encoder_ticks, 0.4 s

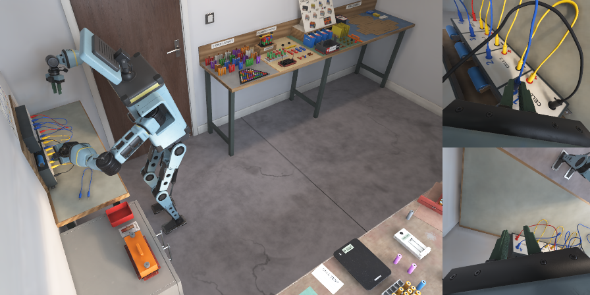R joints 95 88 -70 91 99 -85 -36, 424 -568 233, 20 16 -97, -62 78 0, 30. L joints 86 20 -88 89 42 -37 98, 581 -61 109, 52 -60 -61, -1 70 -71, 12. Torso joints 474. Base. Camera 435 1616 1432, -37 -63 -68, -85 52 -2
3128,3053,1247,3079,3169,1078,1640,30,3021,2277,1050,3057,2528,1631,3166,12,474,0,0,2048

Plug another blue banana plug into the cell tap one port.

3128,3052,1246,3079,3169,1078,1640,30,3024,2268,1047,3031,2544,1645,3149,0,474,0,0,2048
